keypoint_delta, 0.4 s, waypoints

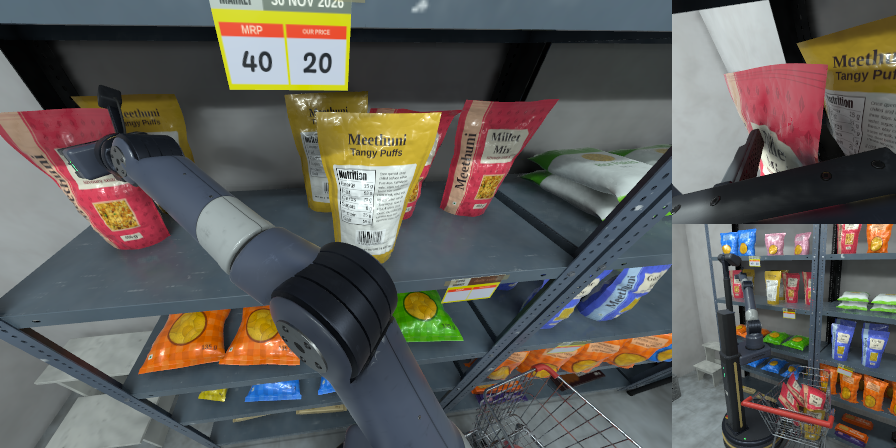R -463 150 425, -87 11 49, 49 -1 87, 52. Base. Head 13 38. Camera 1615, 0 61 79, 100 0 0

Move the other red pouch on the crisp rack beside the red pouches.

R497499496508501513493501486 B500500500 E499500
